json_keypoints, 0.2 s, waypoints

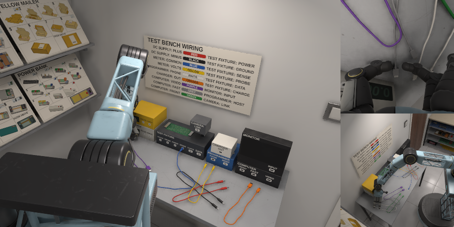R 844 216 7, 1 15 -99, -4 99 15, 22, tips 0 -24 158, 30 124 157, 0 21 160, -30 121 160. Base. Camera -403 -237 975, 85 12 -52, 15 -99 2
{"arm": {"points": [843.4, 198.1, 125.5, 844.8, 195.5, 3.7, 843.2, 236.6, 9.9], "thumb": [0.0, -23.7, 157.6], "index": [30.3, 124.2, 156.8], "middle": [0.0, 21.3, 160.0], "ring": [-30.3, 121.1, 160.2]}, "base": [0.0, 0.0, 0.000]}

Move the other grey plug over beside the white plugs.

{"arm": {"points": [842.5, 197.9, 125.2, 844.0, 194.6, 3.3, 842.3, 237.4, 9.9], "thumb": [0.0, -25.3, 158.5], "index": [30.3, 124.3, 156.7], "middle": [0.0, 20.8, 160.1], "ring": [-30.3, 124.5, 156.8]}}
